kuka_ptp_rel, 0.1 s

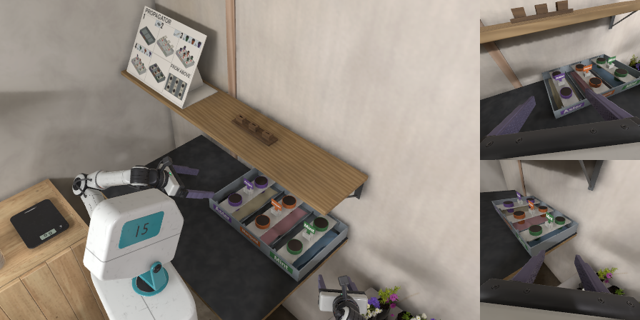R joints 120 71 -108 98 -53 49 -32, 566 -253 1017, 52 63 -57, 77 -64 0, 76. L joints 120 91 -74 142 -95 78 48, 419 303 1086, 84 -10 -53, -12 -99 0, 128. Torso joints 239. Base. Camera -77 -660 2153, 43 61 -66, 82 -57 -1

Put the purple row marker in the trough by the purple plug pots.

END
